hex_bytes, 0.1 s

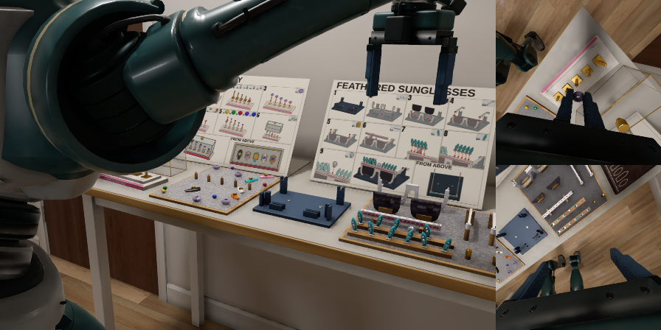R 248 80 679, 0 100 0, 61 0 -79, 110. L -329 262 1131, 0 100 0, 2 0 100, 19. Base. Camera 376, 0 28 96, 100 -1 0

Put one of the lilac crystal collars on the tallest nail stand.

8008008008008008000008CF86A7FD7FC80A897E89800800800
